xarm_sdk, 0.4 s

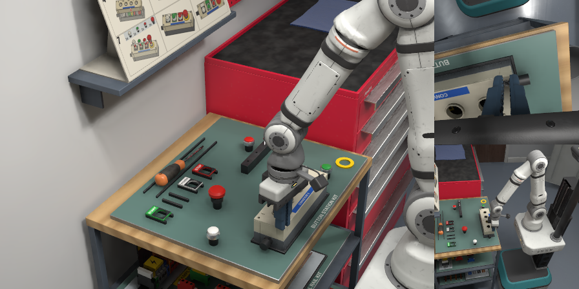R 363 21 888, 1 -1 -100, 15 99 0, 8. Base. Camera -116 1024 1799, 45 -71 -54, -85 -52 -3
arm.set_servo_cartesian([363.3, 21.0, 888.3, -179.8, 0.5, 171.4])
arm.set_gripper_position(58)
base.move(0.0, 0.0, 0.0)

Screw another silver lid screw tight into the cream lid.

arm.set_servo_cartesian([364.0, 20.2, 888.2, -180.4, 0.6, 119.2])
arm.set_gripper_position(0)
